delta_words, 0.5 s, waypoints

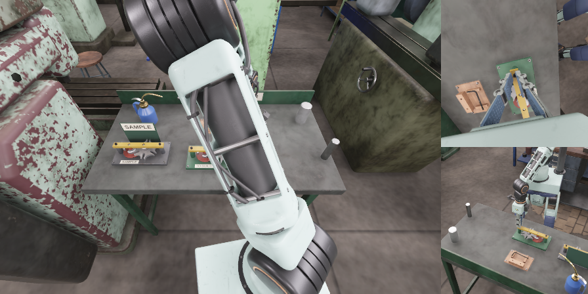R 62 583 480, 0 100 1, 2 1 -100, 15. Base. Camera 677, 0 78 62, 100 0 0

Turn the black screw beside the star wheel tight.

R down 2 near 1 ccw 60 close 1 B500500500
